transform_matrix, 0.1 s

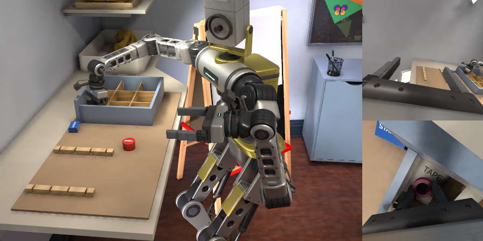R 465 -408 34, 12 3 -99, 29 -96 1, 43. L 380 377 369, 83 -55 -7, -56 -83 -1, 110. Base. Camera 688 1212 859, -31 -82 -48, -93 36 -1
right matrix: 0.950 0.291 0.117 0.465 0.289 -0.957 0.030 -0.408 0.120 0.005 -0.993 0.034; gripper: 0.043
left matrix: 0.055 -0.556 0.829 0.380 -0.044 -0.831 -0.554 0.377 0.998 -0.006 -0.070 0.369; gripper: 0.110
base: 0.000 0.000 0.000

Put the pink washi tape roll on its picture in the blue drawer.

right matrix: 0.950 0.291 0.116 0.465 0.290 -0.957 0.030 -0.407 0.120 0.005 -0.993 0.034
